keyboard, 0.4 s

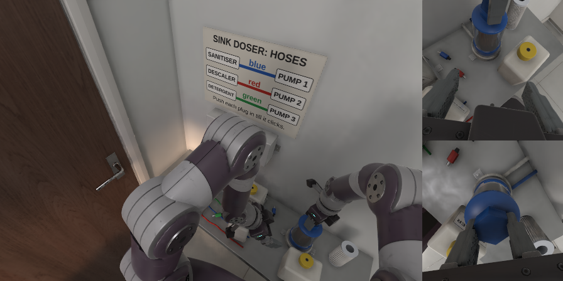R 370 743 325, 0 100 0, 89 0 45, 41. L 204 700 287, 64 76 7, 10 1 -100, 94. Base. Camera 936, 0 70 71, 100 0 0

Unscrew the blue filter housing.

R> d1 q34 x40
